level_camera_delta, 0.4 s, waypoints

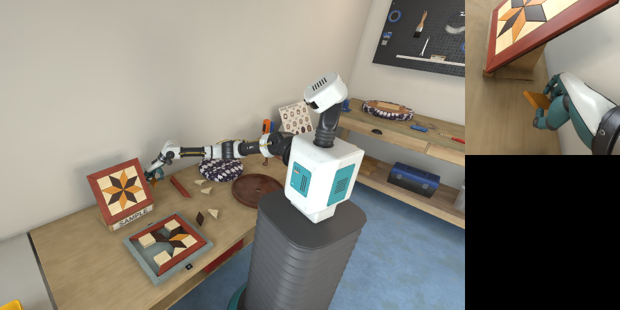R -377 813 1119, 0 100 0, -96 0 -27, 21, tips 17 22 107, 17 70 108, 6 44 67, -10 40 60, -21 40 54. Base. Camera 884, 3 48 88, 100 -7 0

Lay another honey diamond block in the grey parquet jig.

R495396493500500500486t500506498i501492497m500500497r500501497l500501498 B500500500
